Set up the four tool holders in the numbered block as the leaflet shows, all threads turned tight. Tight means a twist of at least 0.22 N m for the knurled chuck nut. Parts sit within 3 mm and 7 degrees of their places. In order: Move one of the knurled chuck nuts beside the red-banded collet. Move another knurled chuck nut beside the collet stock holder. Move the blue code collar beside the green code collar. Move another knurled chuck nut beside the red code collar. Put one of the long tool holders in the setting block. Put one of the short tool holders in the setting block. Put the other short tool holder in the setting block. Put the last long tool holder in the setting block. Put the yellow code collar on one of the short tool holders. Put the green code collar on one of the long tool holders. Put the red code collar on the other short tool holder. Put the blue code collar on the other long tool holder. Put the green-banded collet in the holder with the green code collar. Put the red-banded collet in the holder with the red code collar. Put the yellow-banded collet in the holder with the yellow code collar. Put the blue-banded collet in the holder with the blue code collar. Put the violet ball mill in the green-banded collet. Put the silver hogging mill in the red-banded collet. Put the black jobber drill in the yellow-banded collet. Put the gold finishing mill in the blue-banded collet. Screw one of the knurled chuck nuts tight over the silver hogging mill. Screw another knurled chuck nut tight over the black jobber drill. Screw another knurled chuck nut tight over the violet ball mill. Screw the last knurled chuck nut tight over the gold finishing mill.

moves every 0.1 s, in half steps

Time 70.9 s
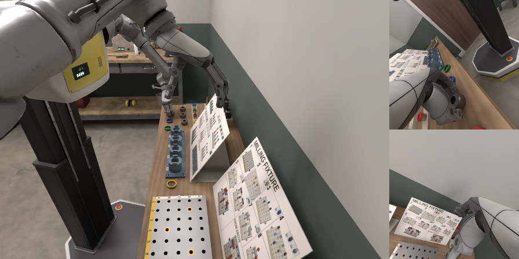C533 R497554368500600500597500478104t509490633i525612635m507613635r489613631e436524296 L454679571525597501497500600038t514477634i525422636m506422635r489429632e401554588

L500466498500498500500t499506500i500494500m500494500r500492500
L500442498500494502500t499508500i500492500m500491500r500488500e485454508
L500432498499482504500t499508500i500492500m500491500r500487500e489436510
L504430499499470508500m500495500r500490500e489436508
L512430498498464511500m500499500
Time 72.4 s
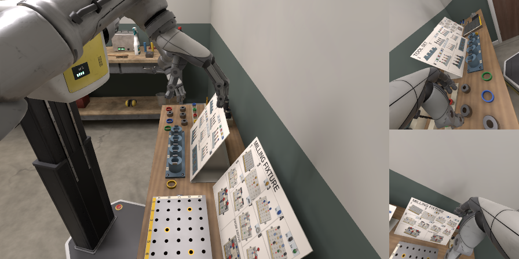C533 R497554368500600500597500478104t509490633i525612635m507613635r489613631e436524296 L466648565507600505439500580059t512487634i525411636m506411635r489411632e404524590

hold
hold
hold
hold
B497502503
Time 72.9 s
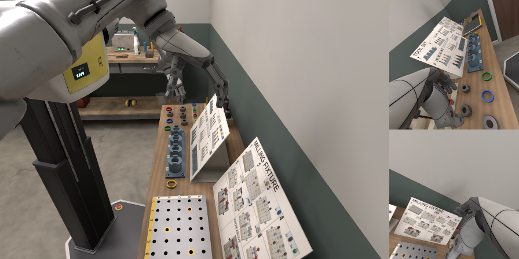C533 R497554368500600500597500478104t509490633i525612635m507613635r489613631e436524296 L466648565507600505439500580059t512487634i525411636m506411635r489411632e404524590

B488506514
L494498501 B475512529
B461518543
B451523553
B446526560
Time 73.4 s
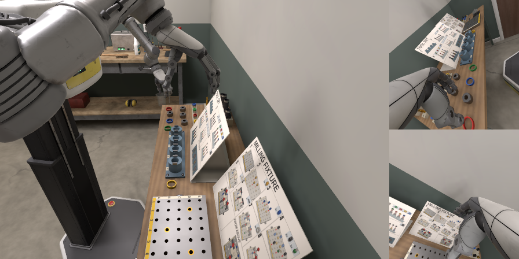C533 R492555391500600500599500489104t509490633i525612635m507613635r489613631e439524314 L438648583506600507431499572059t512487634i525411636m506411635r489411632e372524602

B445526562
B447525559
B454521551
B464517541
B477511527
